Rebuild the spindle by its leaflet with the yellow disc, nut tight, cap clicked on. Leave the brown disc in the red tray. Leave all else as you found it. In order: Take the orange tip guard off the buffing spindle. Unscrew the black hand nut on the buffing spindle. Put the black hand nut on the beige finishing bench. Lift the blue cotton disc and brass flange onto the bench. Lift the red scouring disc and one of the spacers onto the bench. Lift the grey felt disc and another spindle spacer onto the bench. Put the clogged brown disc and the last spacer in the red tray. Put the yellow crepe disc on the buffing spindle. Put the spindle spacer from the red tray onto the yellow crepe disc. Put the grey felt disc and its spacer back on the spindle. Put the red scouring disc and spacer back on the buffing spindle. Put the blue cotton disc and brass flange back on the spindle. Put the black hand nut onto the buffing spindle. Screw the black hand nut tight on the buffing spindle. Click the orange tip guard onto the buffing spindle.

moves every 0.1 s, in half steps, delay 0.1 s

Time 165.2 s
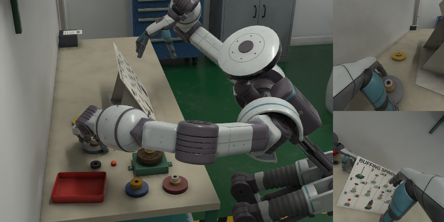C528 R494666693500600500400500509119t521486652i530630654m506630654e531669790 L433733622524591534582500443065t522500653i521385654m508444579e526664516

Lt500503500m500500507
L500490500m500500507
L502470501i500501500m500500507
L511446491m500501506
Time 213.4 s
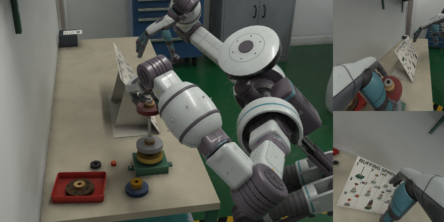C528 R494666693500600500400500509119t521486652i530630654m506630654e531669790 L488675590524591535582500442055t521492653i521390655m509444578e566685488

L500524500
L500516500
hold
hold
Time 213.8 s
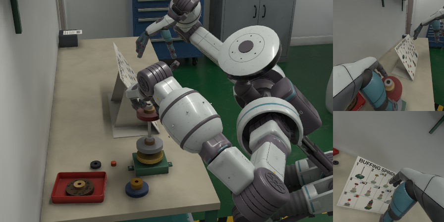C528 R494666693500600500400500509119t521486652i530630654m506630654e531669790 L488679590524591535582500443055t521492653i521390655m509444578e567687487

hold
L500506500
L500514500
L500520500
L500518500
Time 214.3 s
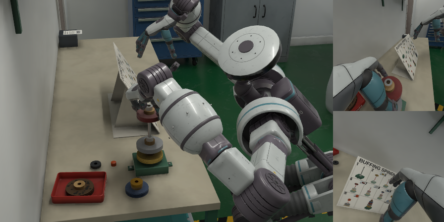C528 R494666693500600500400500509119t521486652i530630654m506630654e531669790 L488681590524591535582500443055t521492653i521390655m509444578e568688487

hold
hold
L500500500
hold
hold
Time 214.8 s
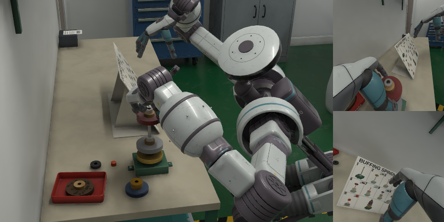C528 R494666693500600500400500509119t521486652i530630654m506630654e531669790 L488683590524591535582500443055t521492653i521390655m509444578e568689486

L500522500
L500544500
L500568500
L500572500
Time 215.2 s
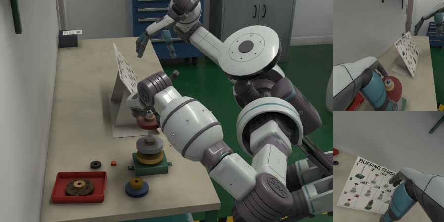C528 R494666693500600500400500509119t521486652i530630654m506630654e531669790 L488689590524591535582500443055t521492653i521390655m509444578e569690486

L500562500
L500542500t501486500i502515500
L500522500t500495500i500505500
L500510500t500501500i500499500
